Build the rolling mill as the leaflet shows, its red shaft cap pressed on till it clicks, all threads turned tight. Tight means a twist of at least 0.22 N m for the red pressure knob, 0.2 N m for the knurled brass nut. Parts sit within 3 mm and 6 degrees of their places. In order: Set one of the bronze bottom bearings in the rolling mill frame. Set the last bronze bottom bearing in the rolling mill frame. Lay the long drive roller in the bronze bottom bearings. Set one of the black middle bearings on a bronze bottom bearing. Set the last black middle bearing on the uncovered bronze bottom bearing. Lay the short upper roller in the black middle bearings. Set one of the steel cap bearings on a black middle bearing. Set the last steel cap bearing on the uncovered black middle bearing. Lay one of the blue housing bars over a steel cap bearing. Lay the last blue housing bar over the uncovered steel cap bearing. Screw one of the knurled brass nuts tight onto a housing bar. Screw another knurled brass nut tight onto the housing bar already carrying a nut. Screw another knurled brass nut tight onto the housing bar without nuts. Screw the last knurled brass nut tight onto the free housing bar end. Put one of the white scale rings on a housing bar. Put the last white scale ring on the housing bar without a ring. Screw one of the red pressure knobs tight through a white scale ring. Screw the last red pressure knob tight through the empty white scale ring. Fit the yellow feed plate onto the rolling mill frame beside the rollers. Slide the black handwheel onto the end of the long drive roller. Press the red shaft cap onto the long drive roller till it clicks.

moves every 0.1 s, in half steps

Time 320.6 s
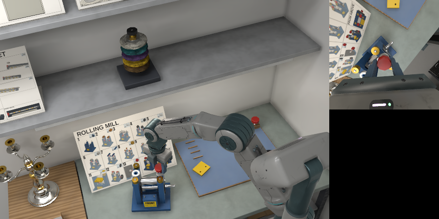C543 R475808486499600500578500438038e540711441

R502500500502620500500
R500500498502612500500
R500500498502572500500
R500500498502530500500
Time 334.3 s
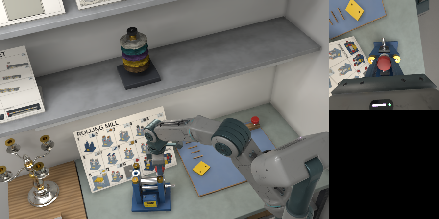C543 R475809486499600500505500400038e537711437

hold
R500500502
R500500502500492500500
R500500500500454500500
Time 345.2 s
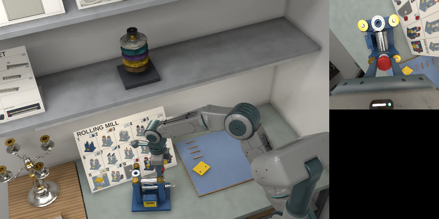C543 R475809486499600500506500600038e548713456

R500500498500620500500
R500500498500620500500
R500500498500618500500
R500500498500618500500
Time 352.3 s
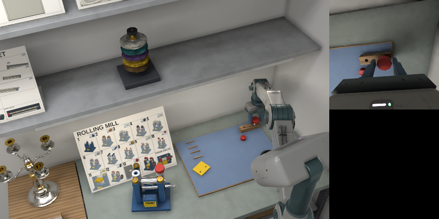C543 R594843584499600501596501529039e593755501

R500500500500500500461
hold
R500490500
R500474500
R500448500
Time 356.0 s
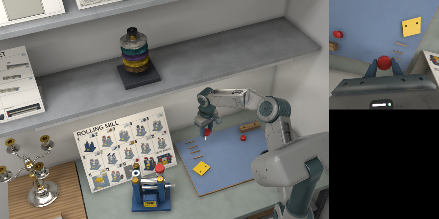C543 R528829553499600500422500437038e584738493

R437484440500492500500
R416476422500490500500
R403468413500490500500
R400464410500492500500
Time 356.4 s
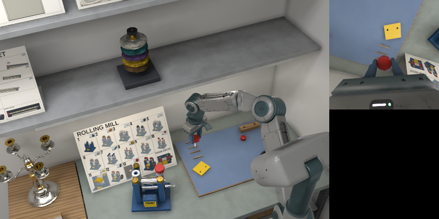C543 R512825539499600501426500432038e577732489

R401462413500494500500
R399460412
R399458414498498500500
R399456416
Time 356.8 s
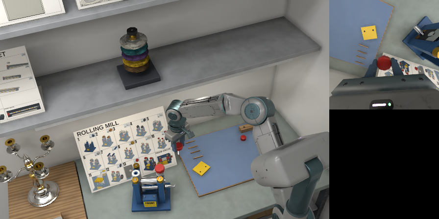C543 R492817521499600500428500430038e565728483

R400456417
R400454417
R399454416
R398454418
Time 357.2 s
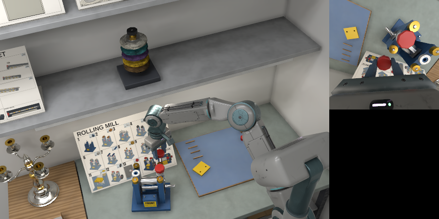C543 R472808505500600500429500430038e552727476

R399454416
R408458422
R421464435
R446480456
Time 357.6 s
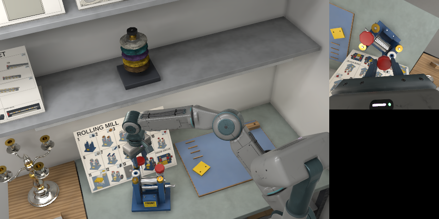C543 R455801490500600500429500430038e538729469

R472498476
R491508492
R498506498
R498502500
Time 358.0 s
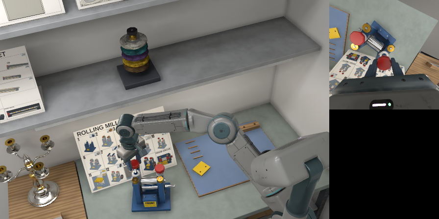C543 R450800486499600500429499430038e535731467

hold
hold
R502500500
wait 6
R500500500
R500504502502498500500
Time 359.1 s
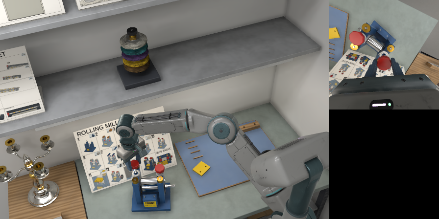C543 R449800486499600500429499430038e535731467

R499506504
R499506504
R500508502
R500510500
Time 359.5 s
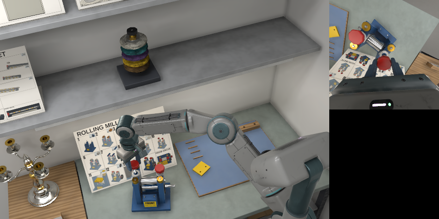C543 R449802486499600500429500429038e535732467

R500512500
R500510500
R500512500
R500512500
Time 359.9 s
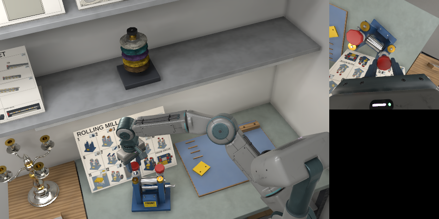C543 R449804486499600500429500429038e534732468

R500510500
R500510500
R500510500
R500512500
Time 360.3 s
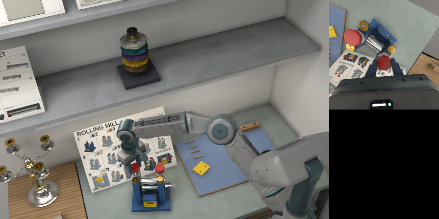C543 R449806486499600500429500429038e534733468

R500510500
R500512500
R500508500
hold
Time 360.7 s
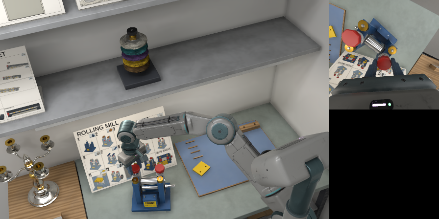C543 R449808486499600500429500429038e534733469

hold
R500504500500546500500
R500502500500592502500
R500500502500616502500
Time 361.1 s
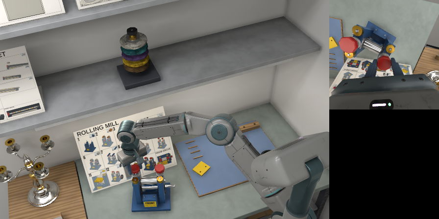C543 R449808486499600500412500453038e534732467

R500500502500618502500
R500500502500618502500
R500500500500620502500
R500500500500620502500
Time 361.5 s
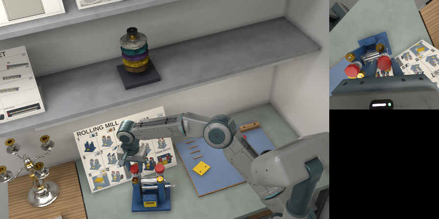C543 R449808486500600500402500522038e532730462

R500500500500618502500
R500500500500618502500e493492482
R500500500502618502500
R500500500502618502500
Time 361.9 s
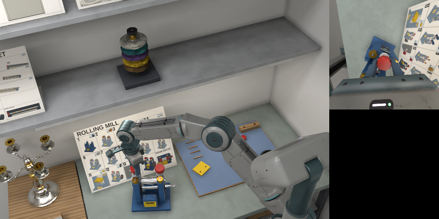C543 R449808486500600500450500587038e530728458

R500500500502618502500
R502500500502618500500
R502500500502618500500
R502500500502618500500
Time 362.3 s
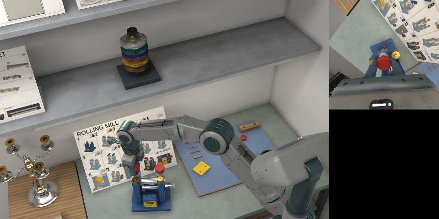C543 R449808486499600500539501592038e528726453

R502500500500620500500
R500500500500620500500
R500500500500618500500
R500500500500618500500
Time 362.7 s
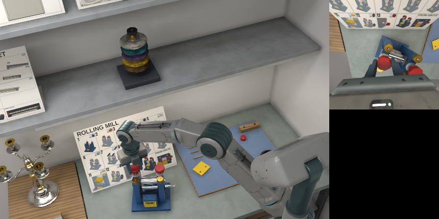C543 R449808486499600500594501534038e525726448

R500500500500618500500
R500500500500618502500
R500500500500618500500
R500500500500618500500
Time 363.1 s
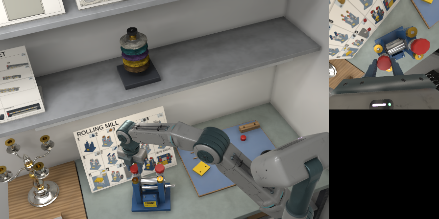C543 R449808486499600500589501454038e522726443

R500500500500618502500
R500500500500618502500
R500500500500612502500
R500500500500574500500
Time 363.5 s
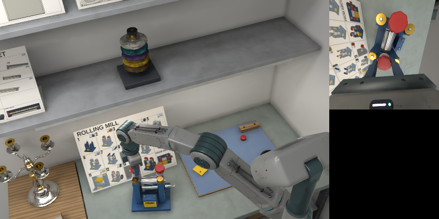C543 R449808486499600500528500404038e520727438

hold
hold
R500500500500500500500
hold
R500500500500500500510
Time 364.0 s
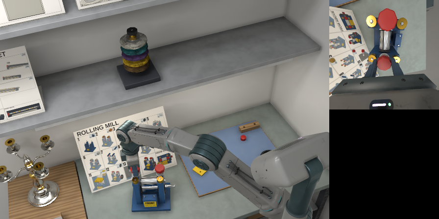C543 R449808486499600500515500401038e519727438

R500500500500500500505
R502500500
hold
R502500502500476500500
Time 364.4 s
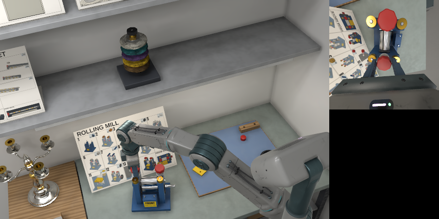C543 R449808486499600500516500401043e519727438

R500500502500432500500
R500500500500396500500
R500500500500384500500
R500500500500382500500
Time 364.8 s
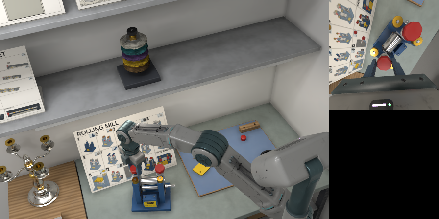C543 R449809486499600500575501434043e521726441

R500498500500382500500
R502498500500382500500
R502498500500382500500
R500500500500382500500
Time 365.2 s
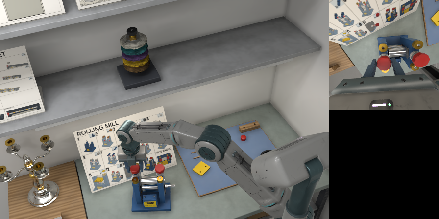C543 R449808486499600500599501511043e524726446

R500500500500382500500
R500500500500382500500
R500500500500382500500
R500500500500382500500
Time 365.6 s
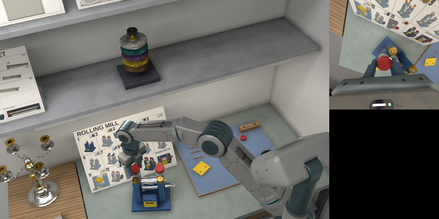C543 R449808486499600500560501580043e527726451

R500500500500382498500
R502500500500382498500
R500500500500382500500
R500500500500382500500
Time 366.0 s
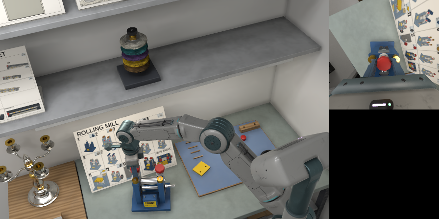C543 R449808486499600500482500598043e529727456

R500500500500382500500
R500500500500382500500
R502500500500382500500
R502500500500382500500
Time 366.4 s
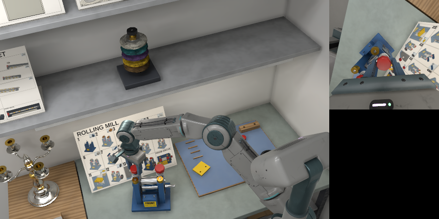C543 R449808486499600500416500554043e531729460

R500500500500382500500
R498500500500382500500
R500500500500382500500
R502500500500382500500
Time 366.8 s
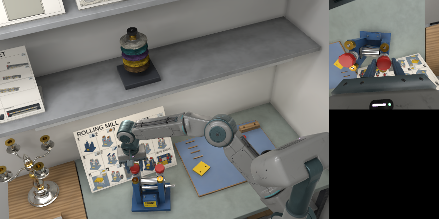C543 R449808486500600500403500475043e533732465

R502500500500382500500
R500500500500406500460
R500500498500450500460
R500498500500484500461
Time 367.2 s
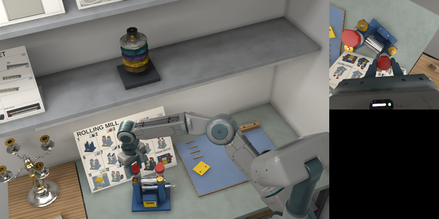C543 R449808486500600500429500429038e534734469

hold
R500498500500526500500
R500500500500570500500
R500500500500604500500e495490485
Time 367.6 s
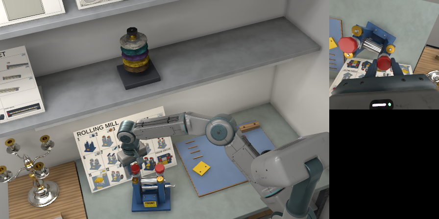C543 R449808486500600500417500445038e534733467

R500500500500616500500
R500500500500618500500
R500500500500618500500
R500500500502618500500
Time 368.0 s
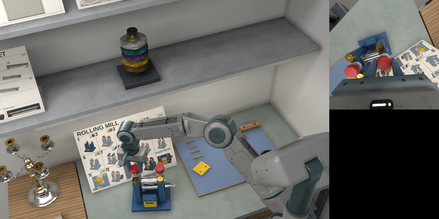C543 R449809486500600500405500532038e532731463

R500500500502618500500
R498500500500620500500
R498500500500620502500
R498500500500618502500
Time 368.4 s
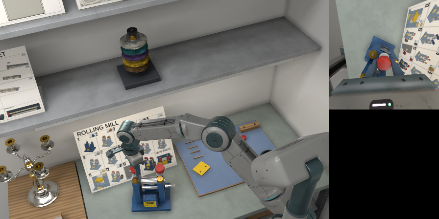C543 R449809486499600500460500591038e530728458

R498500500500618500500
R498500500502618500500
R498500500502618500500
R498500502500618500500
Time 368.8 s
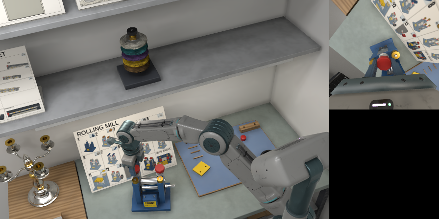C543 R449809486499600500539501592038e528727453

R500500502500618500500
R500500502502618500500
R500500502502618500500
R500500502500620500500
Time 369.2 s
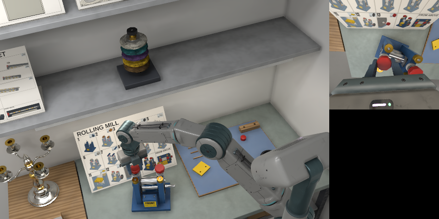C543 R449809486499600500594501534038e525726448

R500500502500620500500
R500500502502618500500
R500500502502618500500
R500500502500618500500
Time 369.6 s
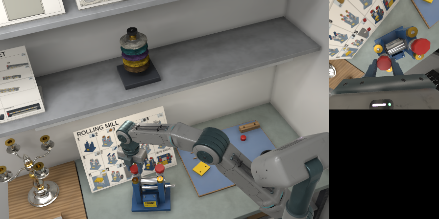C543 R449809486499600500589501454038e523726443

R500500502500618500500
R500500500502618500500
R500500500502620500500
R502500500500594500500
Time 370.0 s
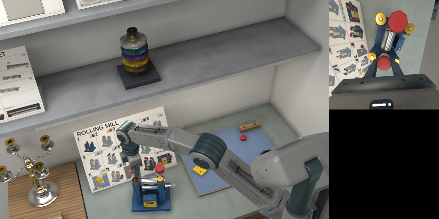C543 R449809486499600500527500404038e520727439

R502500500500550500500
hold
hold
hold
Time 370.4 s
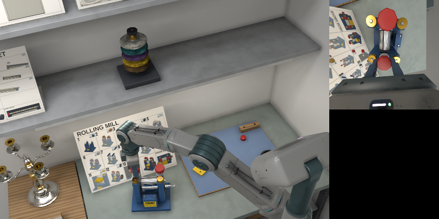C543 R449809486499600500515500401038e519727438

R502498500500500500510
R502498500500500500505
hold
hold
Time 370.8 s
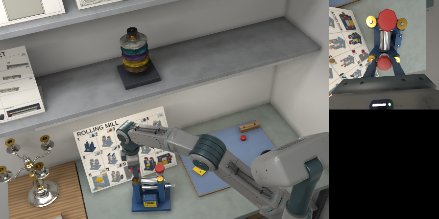C543 R449809486499600500515500401043e519727438

R500500500500476500500
R500500500500432500500
R500500502500396500500
R500500500500384500500
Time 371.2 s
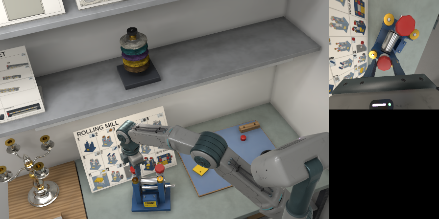C543 R449809486499600500561500420043e520727440

R500500500500382500500
R500500500500382500500
R500500500500382500500
R500500500500382500500
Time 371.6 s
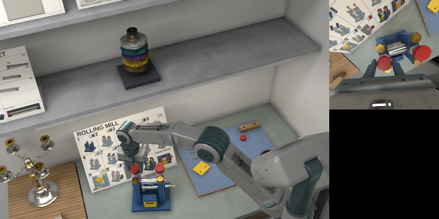C543 R449809486499600500599501490043e523726445

R500498500500382500500
R500498500500382500500
R500500500500382500500
R502500500500382500500
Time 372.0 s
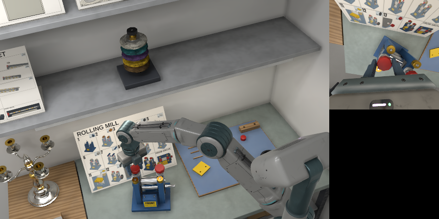C543 R449809486499600500581501558043e526726449

R502500500500382500500
R502500500500382498500
R500500500500382498500
R498500500500382500500
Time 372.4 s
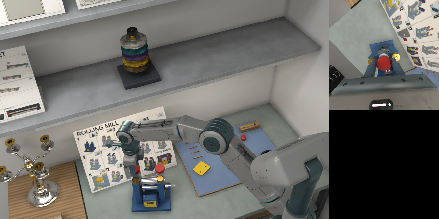C543 R449809486500600500503500600043e528727454

R500500500500382500500
R502500500500382500500
R500500500500382500500
R500500500500382500500
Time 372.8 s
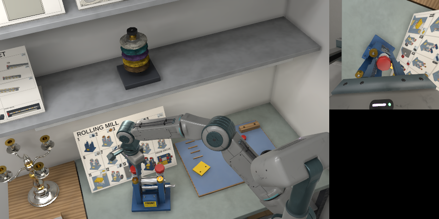C543 R449809486499600500429499570043e530729459

R500500500500382500500
R502500500500382500500
R500500500500380500500
R500500500500382500500
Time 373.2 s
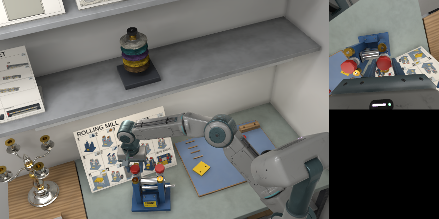C543 R449809486499600500400499505043e532731464

R500500500500382500500e511518529
R500500500500382500500
R502500500500406500460
R502500500500450500460
